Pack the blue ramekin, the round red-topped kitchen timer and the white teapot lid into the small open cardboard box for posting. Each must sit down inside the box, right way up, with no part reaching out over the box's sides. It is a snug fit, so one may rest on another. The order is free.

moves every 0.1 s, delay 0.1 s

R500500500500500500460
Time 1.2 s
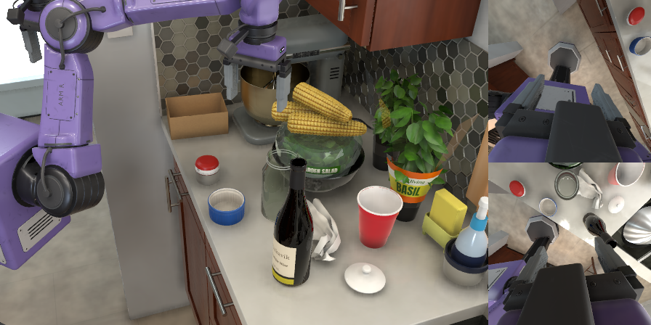C536 R505634484500600500590500456094e423596485 L396635524500600500590500456094e320604549

R499504501501497499460
R499511501502493499460
R499519502503488498475
R501525503504484498500
R503528503504481497500
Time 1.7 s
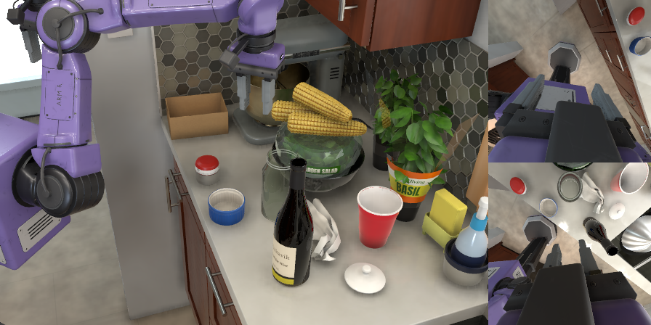C536 R505639484501600503594500466036e421597486 L396635524500600500590500456094e320604549

R504528503505480498500e500501503
R503529504505480498500
R501529505506480498500
R498529506506480498500
R496529506506480499500
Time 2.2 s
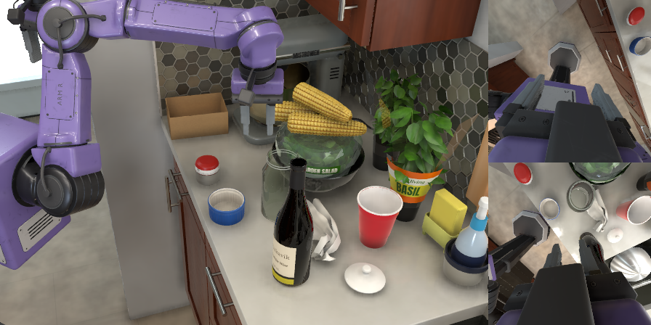C536 R506653486502599512600498498036e421597486 L396635525500600500590500456094e320604549

R494531506505480500500e503500500
R492532507505480500500e503501501
R490534509505480500500e503501501
R488536510506481500500e504500499
R485539510506481501500e507501500
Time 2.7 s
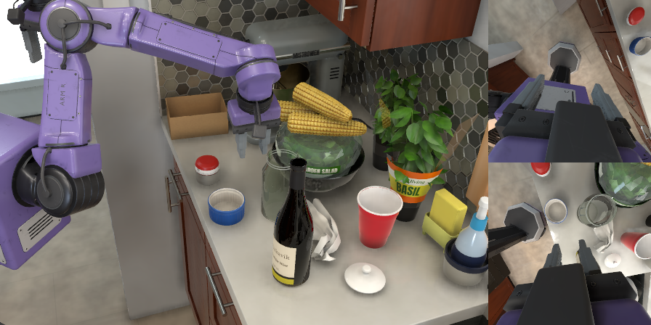C536 R502668490497598521595497530036e422597486 L396635525500600500590500457094e320604549

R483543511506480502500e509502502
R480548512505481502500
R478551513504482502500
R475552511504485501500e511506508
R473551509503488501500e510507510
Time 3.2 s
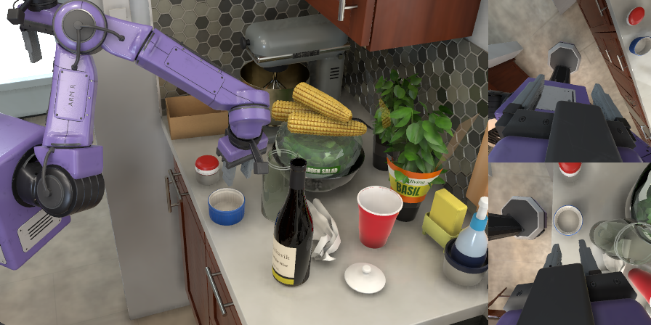C536 R493691495486595527582495557036e426598487 L396635524500600500590500457094e320604549

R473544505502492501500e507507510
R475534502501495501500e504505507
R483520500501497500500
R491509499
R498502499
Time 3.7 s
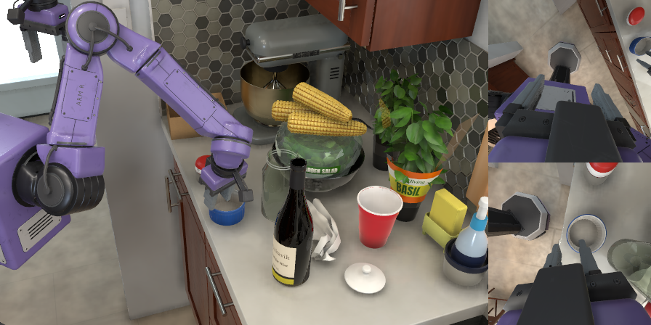C536 R483707497482594528575494566036e430600491 L396635525500600500590500456094e320604549

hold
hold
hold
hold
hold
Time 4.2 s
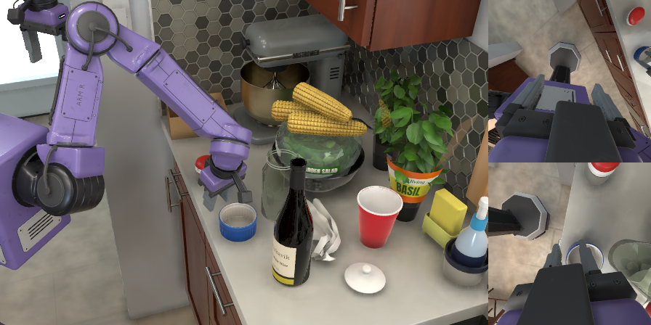C536 R483708497483594528575494566036e430600490 L396635525500600500590500456094e320604549

R500500499
R503500494498500498500
R506500486495500496500
R510499478492501494500
R512499474491501492500
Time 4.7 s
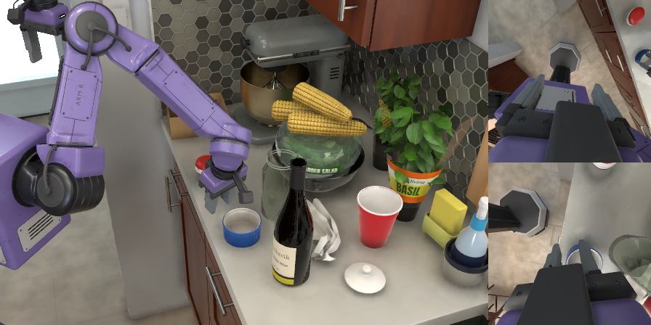C536 R484708493486596524575495566036e429601491 L396635525500600500590500457094e320604549

R511499475492501492500e493506511
R508500481493500494500e495506510
R505500489e497504506
hold
hold
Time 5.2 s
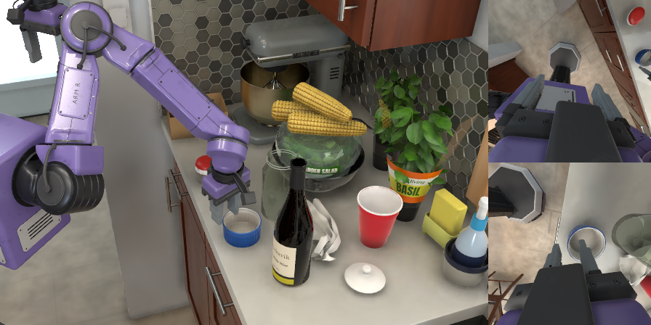C536 R488708485495599514575494566036e426603495 L396635525500600500590500456094e320604549

hold
R501500496500504500500
R503500492500508500500
R504501490500510500500
R503501491500509500500
R502500495500506500500
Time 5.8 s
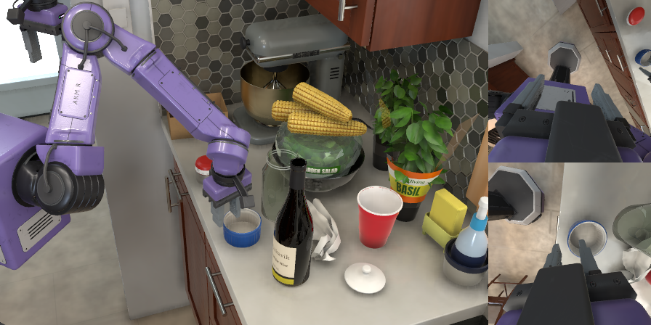C536 R489708482496599515580494560036e428603494 L396635525500600500590500456094e320604549

hold
hold
hold
hold
R500511501
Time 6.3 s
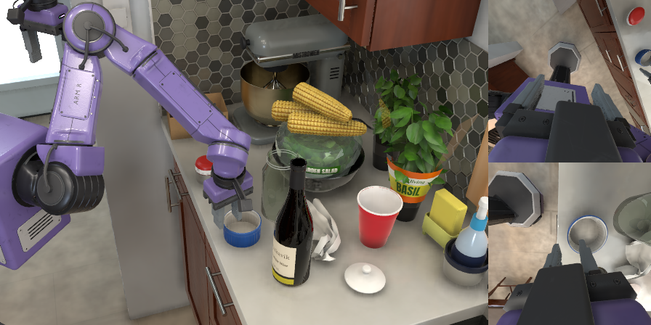C536 R490708481497599515583494556036e428602494 L396635525500600500590500457094e320604549

R499521503e512507506
R499528504e516509508
R499527504
R499522503
R499515502
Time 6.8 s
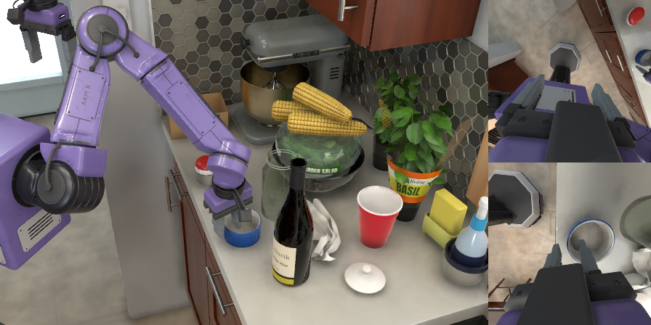C536 R490717482496599515583495556036e434605496 L396635525500600500590500457094e320604549

R500507501
hold
hold
R500500500500500500464
hold
